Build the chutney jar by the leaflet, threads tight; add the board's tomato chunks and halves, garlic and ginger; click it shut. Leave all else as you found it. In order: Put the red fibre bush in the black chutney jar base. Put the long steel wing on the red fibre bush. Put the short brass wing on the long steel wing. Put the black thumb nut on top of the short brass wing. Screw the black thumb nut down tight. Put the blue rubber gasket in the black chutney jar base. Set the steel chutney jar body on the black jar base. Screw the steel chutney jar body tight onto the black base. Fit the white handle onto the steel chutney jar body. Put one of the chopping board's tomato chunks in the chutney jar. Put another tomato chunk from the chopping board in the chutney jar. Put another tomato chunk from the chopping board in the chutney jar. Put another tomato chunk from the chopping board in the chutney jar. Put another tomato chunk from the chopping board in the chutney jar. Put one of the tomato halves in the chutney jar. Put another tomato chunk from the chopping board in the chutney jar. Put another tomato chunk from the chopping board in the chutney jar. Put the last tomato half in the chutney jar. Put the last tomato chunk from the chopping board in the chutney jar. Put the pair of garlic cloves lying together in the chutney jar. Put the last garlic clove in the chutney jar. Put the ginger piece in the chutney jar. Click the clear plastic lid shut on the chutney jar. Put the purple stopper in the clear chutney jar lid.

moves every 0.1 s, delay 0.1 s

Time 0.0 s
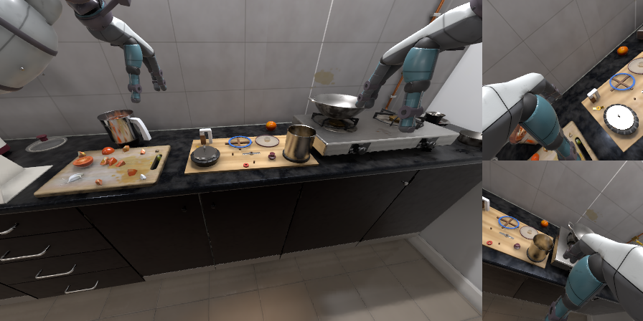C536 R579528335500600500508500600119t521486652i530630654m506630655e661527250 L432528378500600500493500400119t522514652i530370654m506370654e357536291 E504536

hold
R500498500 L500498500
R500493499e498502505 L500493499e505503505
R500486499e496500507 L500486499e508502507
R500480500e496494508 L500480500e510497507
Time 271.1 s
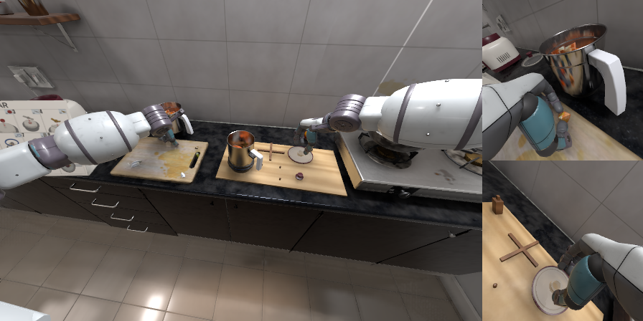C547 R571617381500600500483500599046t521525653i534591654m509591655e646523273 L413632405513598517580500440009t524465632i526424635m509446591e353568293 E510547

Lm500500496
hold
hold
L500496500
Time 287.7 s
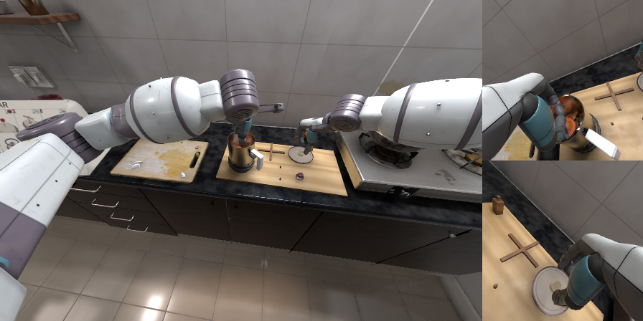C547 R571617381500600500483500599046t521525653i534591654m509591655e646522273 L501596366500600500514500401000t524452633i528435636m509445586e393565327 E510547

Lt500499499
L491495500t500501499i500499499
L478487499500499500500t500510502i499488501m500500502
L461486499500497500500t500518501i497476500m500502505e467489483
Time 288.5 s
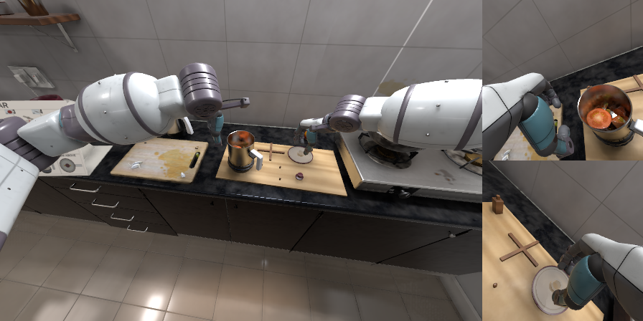C547 R571617381500600500483500599046t521525653i534591654m509591655e646523273 L472593365500600500521500402028t524475634i525408635m508445593e368560311 E510547

L432512498500497500500e448490447
L433512498500497500500e450486444
L433514498500497500500e457484444
L432512498500497500500e462481443
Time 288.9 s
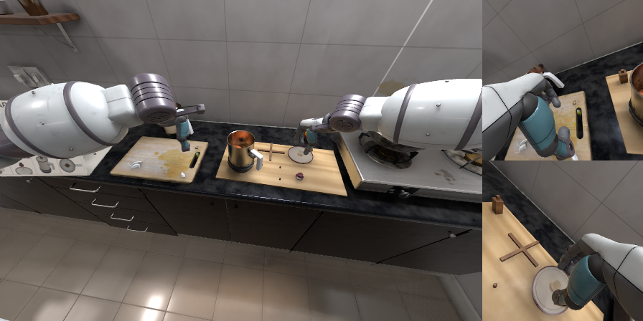C547 R571617381500600500483500599046t521525653i534591654m509591655e646523273 L443599365500600500526500403029t524476633i525408635m508446593e346554288 E510547

L432512498500497500500e466477443
L432513498500496500500
L433513498500496500500
L433513498500497500500
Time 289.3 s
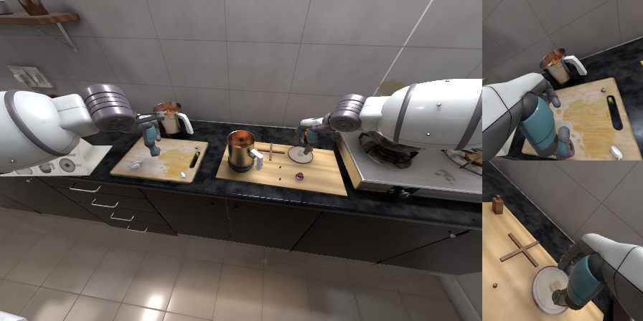C547 R571617381500600500483500599046t521525653i534591654m509591655e646523273 L411605364500600500531500405029t524476633i525408635m508446593e333545265 E510547

L433513498500497500500
L442519498501497500500
L458528499
L476528500
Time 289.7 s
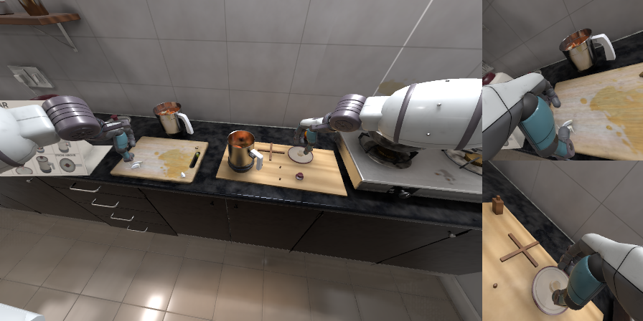C547 R571617381500600500483500599046t521525653i534591654m509591655e646523273 L389614364500600500534500406029t524476633i525408635m508446593e329537250 E510547

L490518500
L497507500
hold
hold
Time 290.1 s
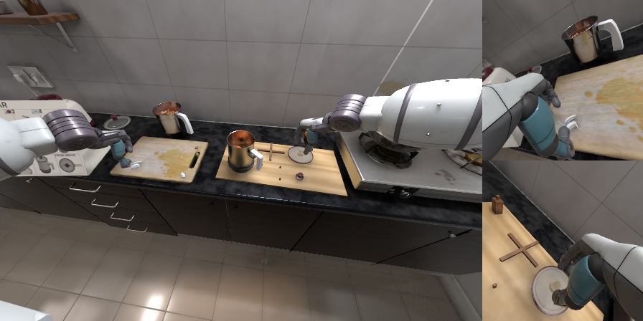C547 R571617381500600500483500599046t521525653i534591654m509591655e646522273 L388617364500600500534500406029t524476633i525408635m508446593e328537248 E510547

hold
hold
L499506503499495500500
L497513505499491500500
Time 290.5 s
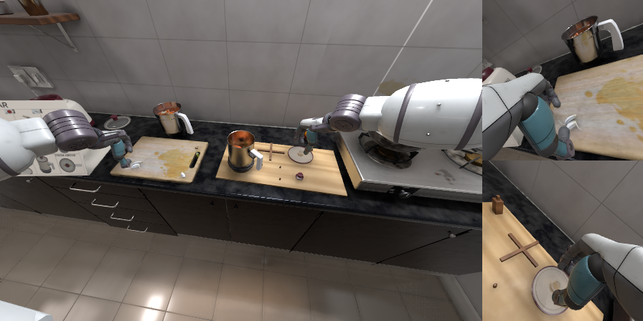C547 R571617381500600500483500599046t521525653i534591654m509591655e646522273 L387618364500600500538500408029t524476633i525408635m508446593e328537250 E510547

L498519504500493500500
L499521502
L500522499
L500522499
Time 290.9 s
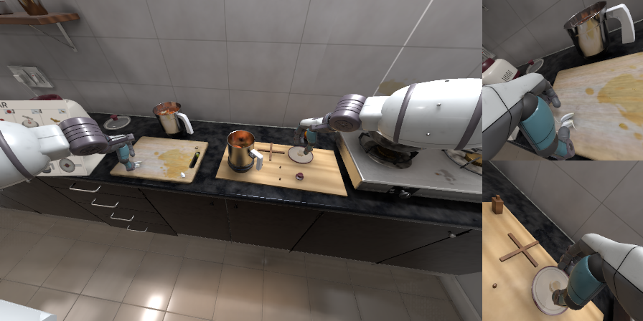C547 R571617381500600500483500599046t521525653i534591654m509591655e646522273 L387627365500600500542500409029t524476633i525408635m508446593e329540253 E510547

L501518500
L501513500
L500507500
hold
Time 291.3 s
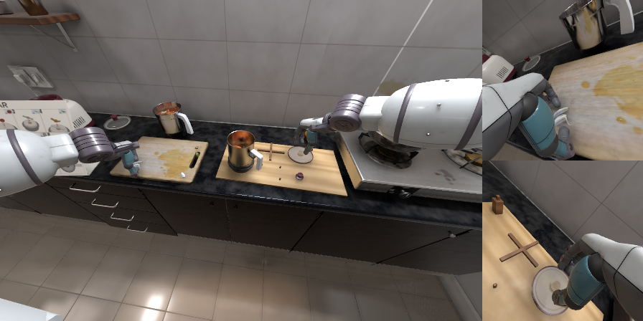C547 R571617381500600500483500599046t521525653i534591654m509591655e646522273 L387632365500600500542500409029t524476633i525408635m508446593e330542254 E510547

hold
Lt500499500i500502500
Lt500496500i500505500
hold
Lt500495500i500505500
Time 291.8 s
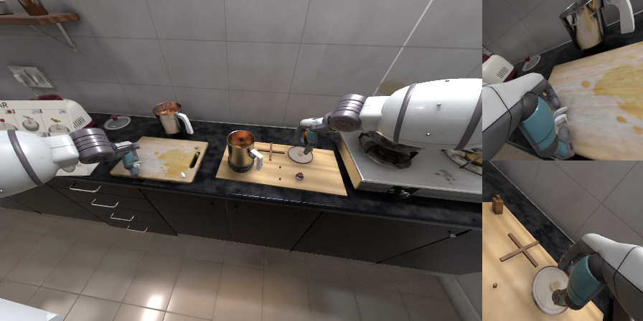C547 R571617381500600500483500599046t521525653i534591654m509591655e646522273 L387632365500600500542500409024t524473633i525412635m508446593e330542254 E510547

Lt500496500i500505500
hold
Lt500498500i500504501
Lt500498500i500504501
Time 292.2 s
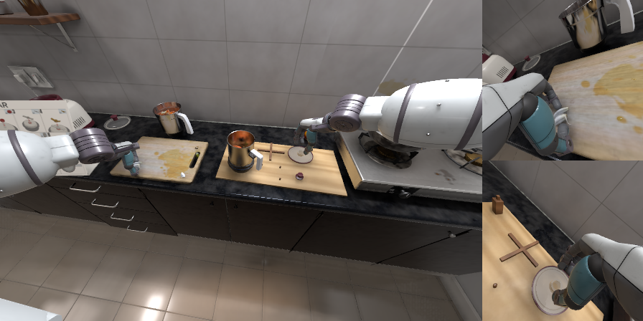C547 R571617381500600500483500599046t521525653i534591654m509591655e646522273 L387632365500600500542500409018t524470633i526416635m508446593e330542254 E510547

Lt500498500i500504501
Lt500497500i501505500
Lt500496500i501505500
Lt500496500i501505500
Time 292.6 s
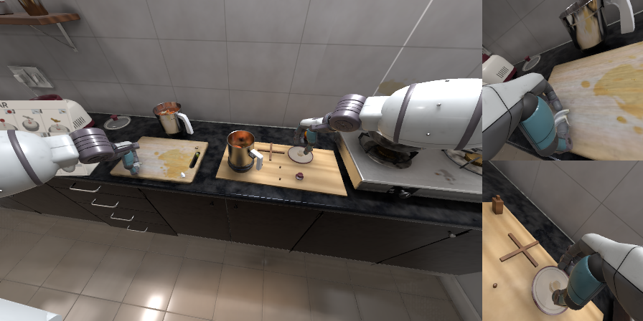C547 R571617381500600500483500599046t521525653i534591654m509591655e646522273 L387632365500600500542500409012t524466633i526422635m508446593e330542254 E510547

Lt500496500i500505500
Lt500501500i500501500
Lt500499499i500502499m500500498
Lm500501496
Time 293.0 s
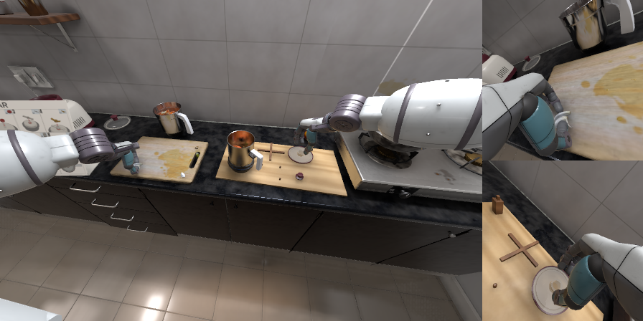C547 R571617381500600500483500599046t521525653i534591654m509591655e646522273 L387632365500600500542500409010t524465634i526424636m508446593e330542254 E510547

Lt500497499i500503499
Lm500500496
Lm500500496
Lm500500496
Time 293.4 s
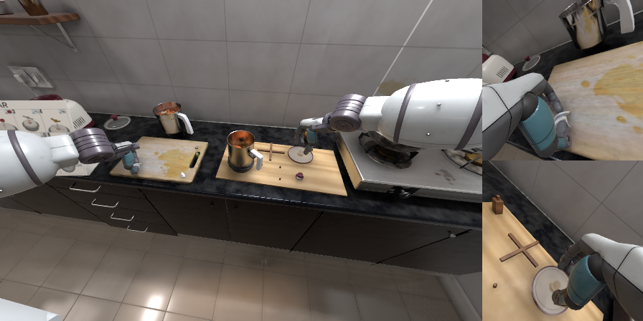C547 R571617381500600500483500599046t521525653i534591654m509591655e646522273 L387632365500600500542500409009t524464633i526424635m508446588e330542254 E510547

Lm500500496
hold
Lm500499498
hold
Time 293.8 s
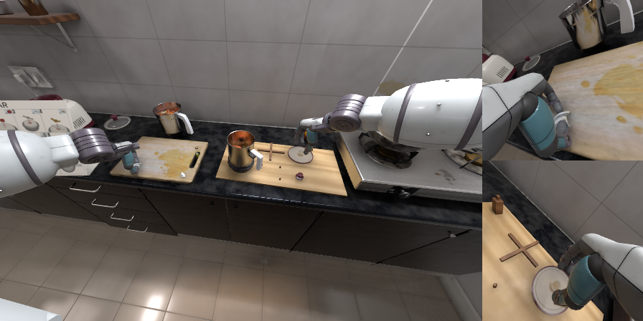C547 R571617381500600500483500599046t521525653i534591654m509591655e646522273 L387632365500600500542500409009t524464633i526424635m508445583e330542254 E510547

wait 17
Li500503498
hold
hold
hold
Li500503499
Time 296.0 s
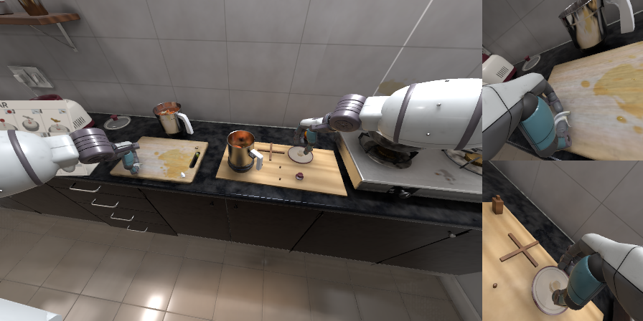C547 R571617381500600500483500599046t521525653i534591654m509591655e646522273 L387632365500600500542500409009t524464633i526424635m508445583e330542254 E510547

hold
hold
hold
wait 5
L500499500
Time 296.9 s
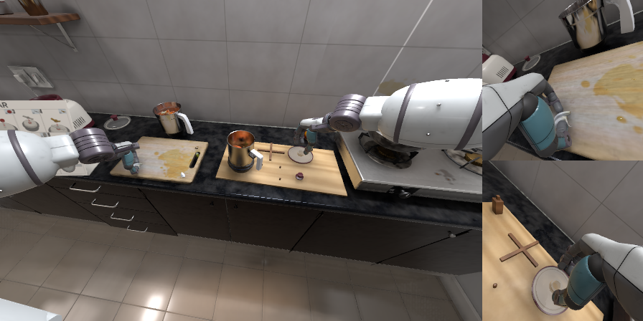C547 R571617381500600500483500599046t521525653i534591654m509591655e646522273 L387632365500600500542500409009t524464633i526424635m508445583e330542254 E510547

L500497500
L500495501
L500494501
L500493500
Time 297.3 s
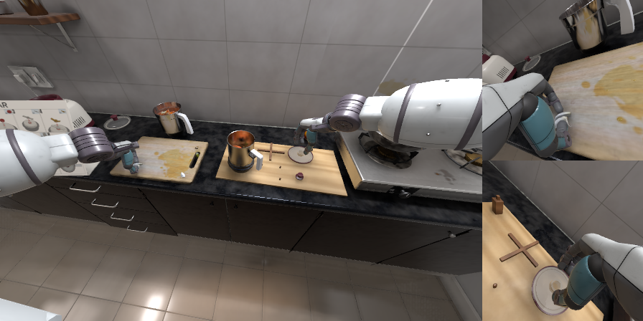C547 R571617381500600500483500599046t521525653i534591654m509591655e646522273 L387630365500600500542500409009t524464633i527425635m508445583e330542254 E510547

L500491500t500497499i501504499
L500489500
L500492500
hold
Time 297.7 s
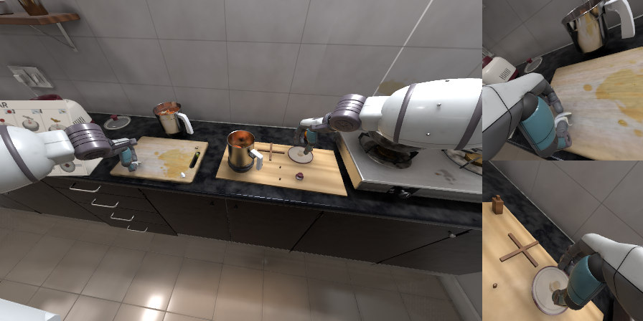C547 R571617381500600500483500599046t521525653i534591654m509591655e646522273 L387627365500600500542500409008t524464633i527425636m508445583e329540253 E510547

hold
hold
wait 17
L504487500
L509474501t501497499
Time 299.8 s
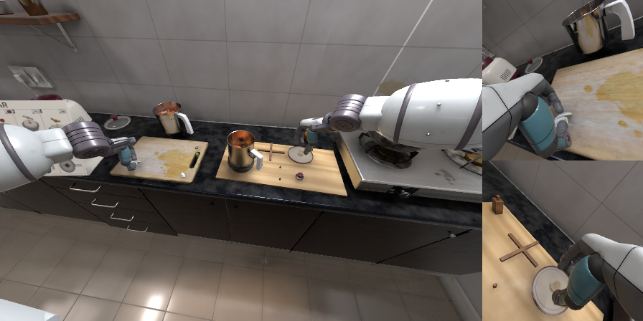C547 R571617381500600500483500599046t521525653i534591654m509591655e646522273 L388625365500600500542500409008t524464633i527425636m508445583e329540253 E510547

L522470501500501500500
L535475501500503500500
L546479501500505500500
L550481502499505500500e509513529
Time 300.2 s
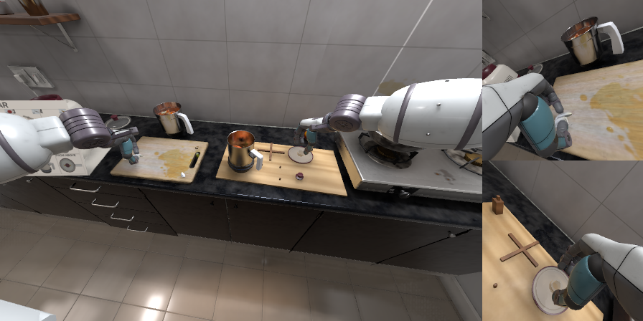C547 R571617381500600500483500599046t521525653i534591654m509591655e646522273 L401614365500600501538500408008t525464634i527425636m508445583e331543258 E510547

L553481502499505500500
L553480502500505500500t500497499
L553482500500505500500
L553481501500506500500
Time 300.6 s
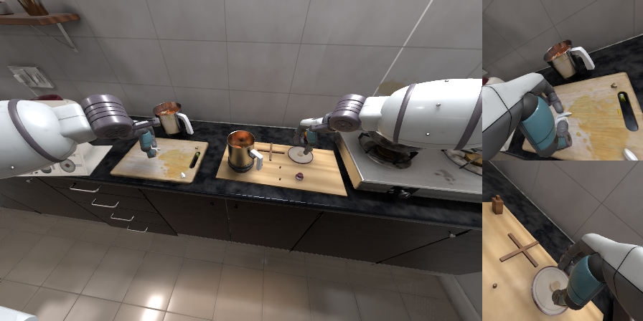C547 R571617381500600500483500599046t521525653i534591654m509591655e646523273 L423606365500600500531500405008t525464634i527425636m508445583e337549272 E510547

L553482501500506500500e524513542
L553482501500505500500e526511543
L554481501500505500500e529510544
L554481501499505500500
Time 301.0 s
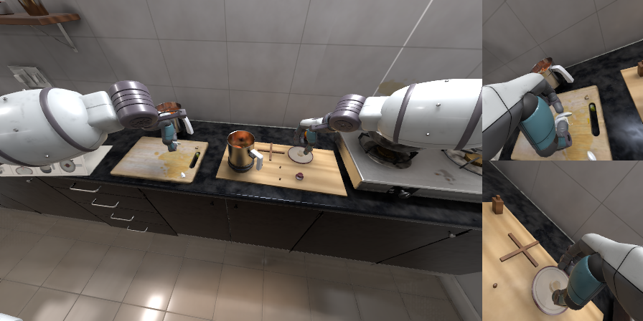C547 R571617381500600500483500599046t521525653i534591654m509591655e646522273 L443599365500600501525501403008t525464634i527425636m508445583e348555290 E510547

L553481501499506500500
L553482501500506500500
L553484501500505500500e539504541
L553486501500504500500e541501540
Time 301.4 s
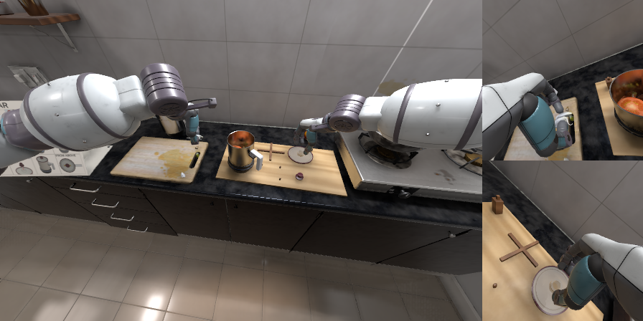C547 R571617381500600500483500599046t521525653i534591654m509591655e646523273 L465591366500600500517500401008t525464634i527425636m508445583e363558308 E510547

L551490501e542502537
L550496500e544505534
L549499501e545506531
L547500501e544505527
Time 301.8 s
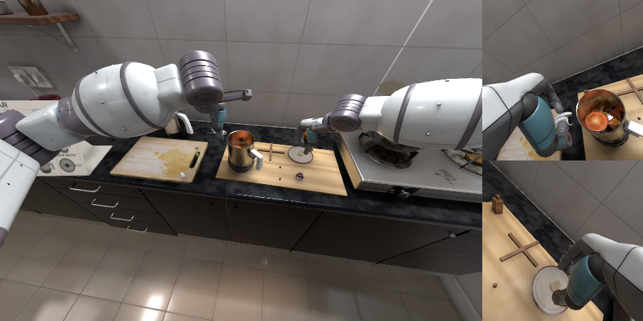C547 R571617381500600500483500599046t521525653i534591654m509591655e646522273 L489587366500600500514500401008t525464634i527425636m508445583e382559323 E510547

L538506500e535506519
L527513500
L513520500
L504523500
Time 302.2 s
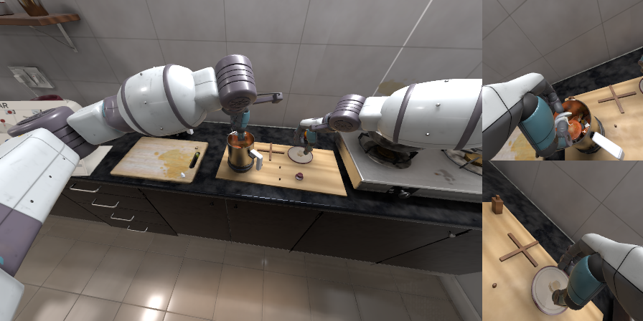C547 R571617381500600500483500599046t521525653i534591654m509591655e645523273 L501593366500600500514500401008t525464634i527425636m508445583e393563328 E510547

L499517500
L499508500
hold
hold
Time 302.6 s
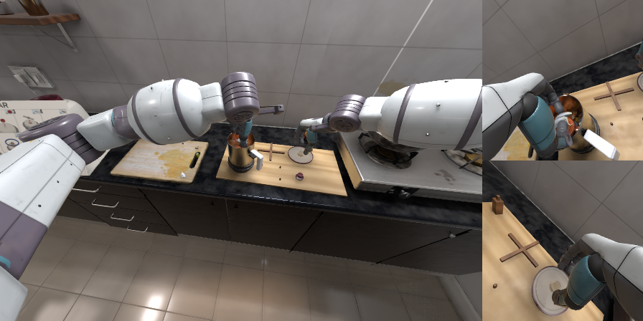C547 R571617381500600500483500599046t521525653i534591654m509591655e646523273 L501597366500600500514500401008t525464634i527425636m508445583e393566327 E510547

hold
L500500500
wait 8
Lt500499500i500502499
L500501500t500499500i500501500
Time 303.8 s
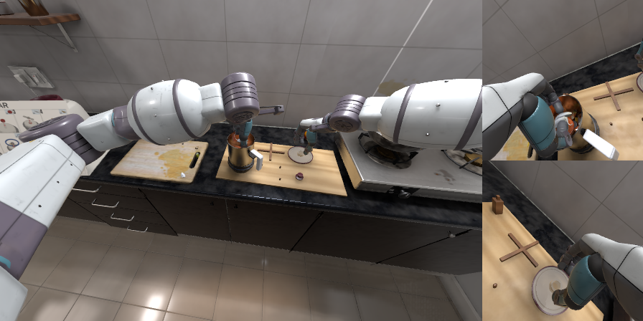C547 R571617381500600500483500599046t521525653i534591654m509591655e646523273 L501597366500600500514500401008t525464634i527425635m508445583e393566327 E510547

Lt500501500i500499500
hold
Lt500502500i500498500
Lt500502500i500498500
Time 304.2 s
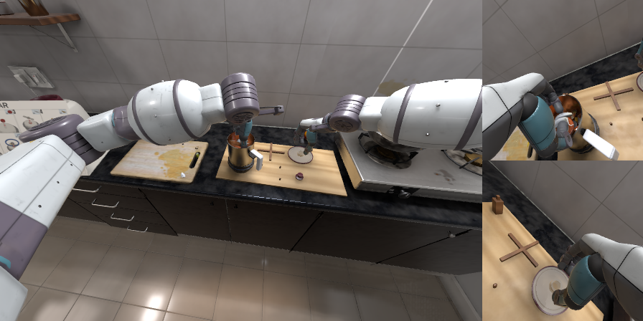C547 R571617381500600500483500599046t521525653i534591654m509591655e646523273 L501598366500600500514500401010t525465634i527424636m508445583e393566327 E510547

Lt500504500i499493500m500500504
Li499493500m500500507
Lt500501500m500500507
Lm500500505
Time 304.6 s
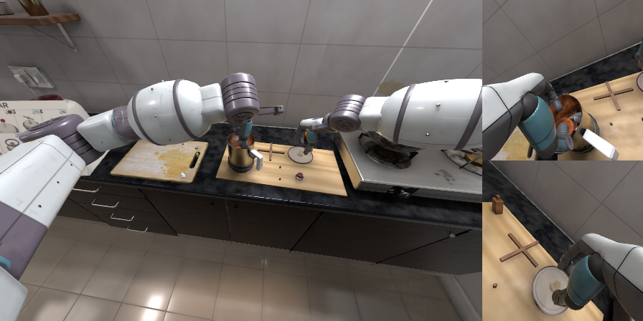C547 R571617381500600500483500599046t521525653i534591654m509591655e646523273 L501598366500600500514500401017t525469634i526417636m508446590e393566327 E510547

Lt500498500m500500503
L500501500m500500502
L496496499500501500500
L489486497m500500501
L476481494500507500500e474495487
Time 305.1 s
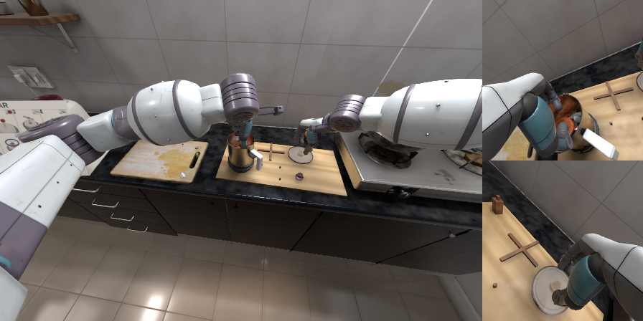C547 R571617381500600500483500599046t521525653i534591654m509591655e646523273 L500596366500600500513500401016t525467634i526416636m508446592e391565326 E510547

L459488490500518500500e451512466
L446499487500526500500e434522447
L442508487500529499500e428509437
L445515488500529499500
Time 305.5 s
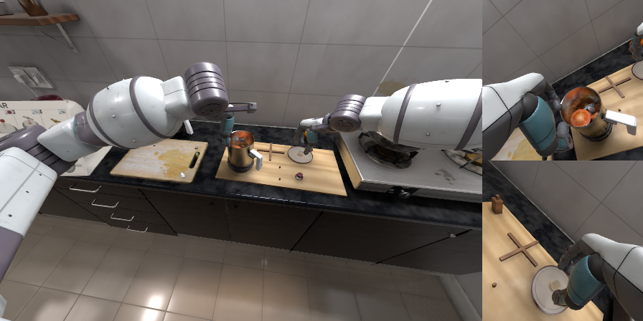C547 R571617381500600500483500599046t521525653i534591654m509591655e646523273 L480593361500600500480500402015t525467634i526416636m508446593e367569308 E510547

L447519488500529500500
L448522487500530500500
L448524487499530499500
L448524488499529499500
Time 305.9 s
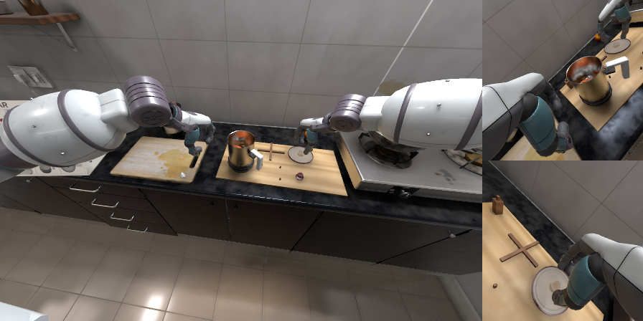C547 R571617381500600500483500599046t521525653i534591654m509591655e646523273 L461601356499600501445500416015t525467634i526416636m508446593e342559281 E510547

L451526490499526499500
L461531493500517499500
L473534495500508499500
L485524496499503500500
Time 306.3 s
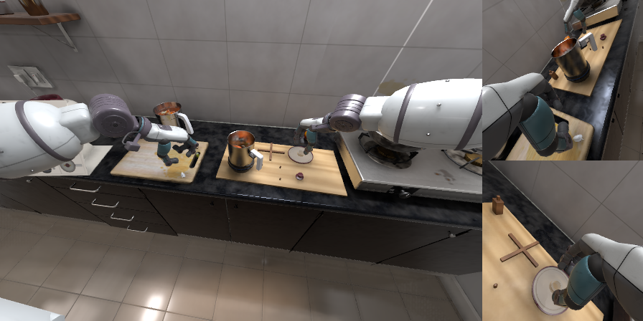C547 R571617381500600500483500599046t521525653i534591654m509591655e646523273 L442614352500600501422501438015t525467634i526416636m508446593e334551265 E510547

L494512498
hold
L500501500
hold
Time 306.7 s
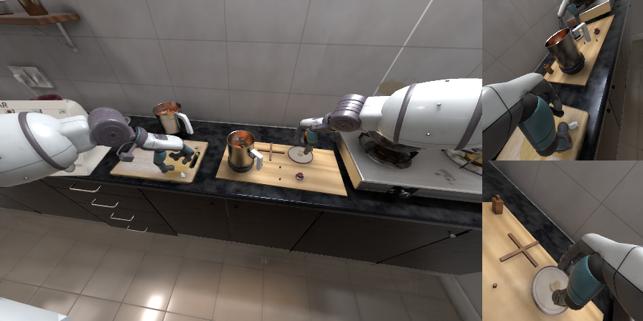C547 R571617381500600500483500599046t521525653i534591654m509591655e646522273 L440617352500600500421500439015t525467634i526416636m508446593e333550264 E510547

hold
L500505499500506500500
L501512498500511500500
L501518498500508500500
L500522499
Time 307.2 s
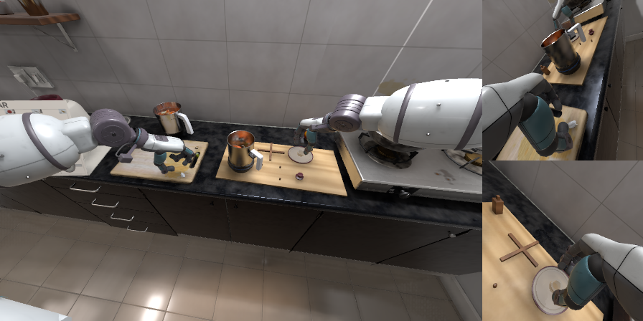C547 R571617381500600500483500599046t521525653i534591654m509591655e646522273 L441621351500600500415500447015t525467634i526416636m508446593e334552265 E510547

L500523500
L500522500
L500519499
L500514500
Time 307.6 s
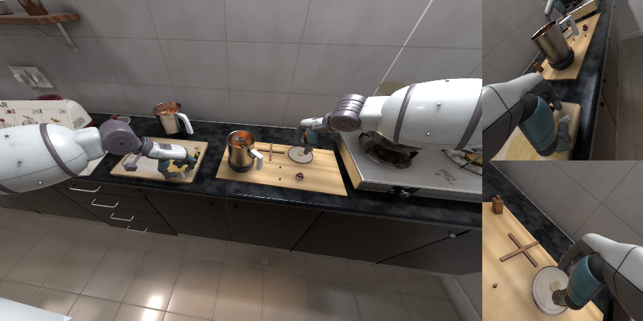C547 R571617381500600500483500599046t521525653i534591654m509591655e646522273 L441630351500600500415500447015t525467634i526416636m508446593e335555266 E510547

L500508500
hold
hold
Lt500499500i500502500
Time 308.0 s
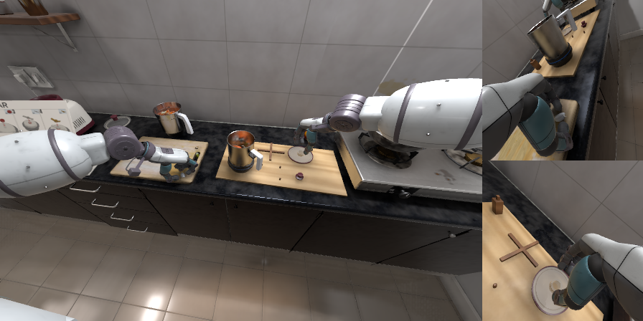C547 R571617381500600500483500599046t521525653i534591654m509591655e646522273 L441632351500600500415500447015t525467634i526417635m508446593e335556266 E510547

Lt499495500i500505500
hold
Li501505500
Li500505500
hold
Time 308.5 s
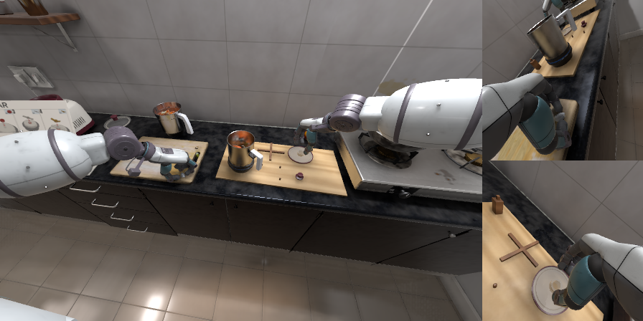C547 R571617381500600500483500599046t521525653i534591654m509591655e646523273 L441632351500600500415500447007t524462634i527423635m508446593e335556266 E510547

Lt500498500i500504501
Li500504501
Lt500496500i500504501
Lt501496499i501505500
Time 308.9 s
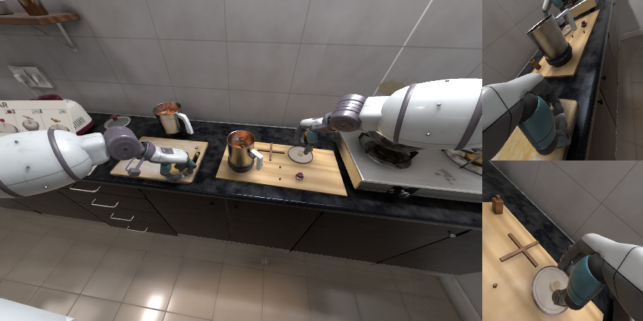C547 R571617381500600500483500599046t521525653i534591654m509591655e646522273 L441632351500600500415500447002t524459634i527428636m508446593e335556266 E510547

Lt501495499i501505500
Lt500500499i500501499
Lt500498499i500502499m500500498
Li500502498m500501496
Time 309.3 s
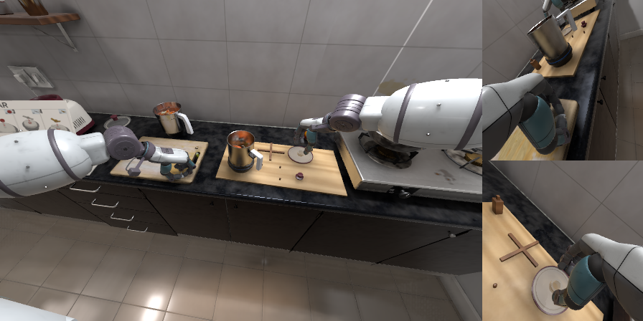C547 R571617381500600500483500599046t521525653i534591654m509591655e646523273 L441632351500600500415500447001t524459633i527429635m508446593e335556266 E510547

Lt500497499i500503499
Lm500500496
L500500500m500500496
Lm500500496
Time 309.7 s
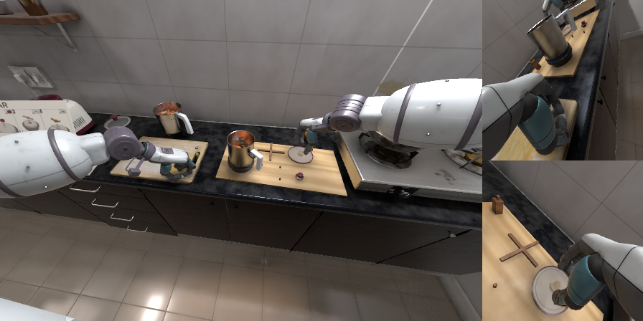C547 R571617381500600500483500599046t521525653i534591654m509591655e646522273 L441632351500600500415500447000t524458633i527429635m508446587e335556266 E510547

L500499500m500500496
L500493501
L501485501
L506470502t500498500m500499500
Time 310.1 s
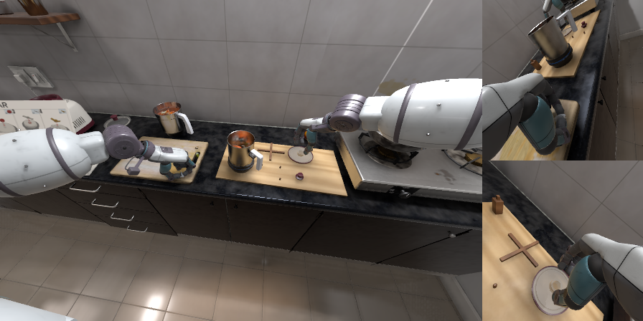C547 R571617381500600500483500599046t521525653i534591654m509591655e646522273 L441629351500600500415500447000t524458633i527430636m508446584e335555266 E510547

L514458503
L530452508m500500501
L543453512e519516537
L552455515e527520548
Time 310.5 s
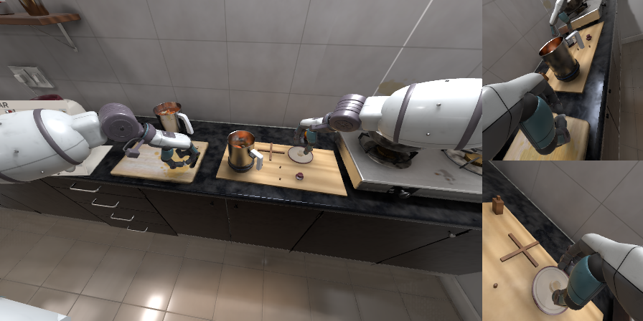C547 R571617381500600500483500599046t521525653i534591654m509591655e646523273 L452610354500600500415500447000t524458633i527429636m509446584e339558275 E510547

L554456515e532518552
L554458514e537515554
L554460515e541511554
L558471515e547511554
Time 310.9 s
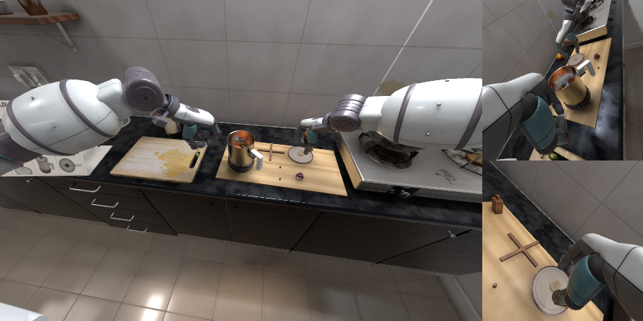C547 R571617381500600500483500599046t521525653i534591654m509591655e646522273 L475592360500600500415500447000t524458633i527429636m509446584e354564297 E510547

L562484516e551512551
L559498515e549513543
L550508513e541512531
L529521508
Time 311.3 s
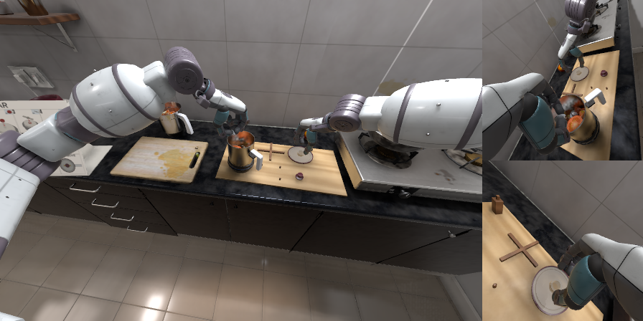C547 R571617381500600500483500599046t521525653i534591654m509591655e645522273 L499590366499600499415499447000t524458633i527429636m509446584e375569315 E510547

L510526503
L499521499i501503498
L498508499
hold
